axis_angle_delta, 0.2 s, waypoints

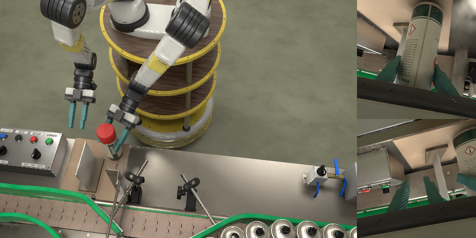R 586 -263 114, 90 -1 -43, 1 100 0, 33. L 652 -118 119, 80 -37 -47, 43 91 0, 65. Camera 1149 208 1240, -49 -6 -87, -12 99 0

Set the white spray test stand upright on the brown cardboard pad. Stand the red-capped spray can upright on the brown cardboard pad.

right position: 0.0 0.0 -0.1; rotation: -0.68 -0.18 -0.71 0.1
left position: -0.1 0.0 -0.4; rotation: 0.06 0.11 -0.99 0.5; gripper: 5.5
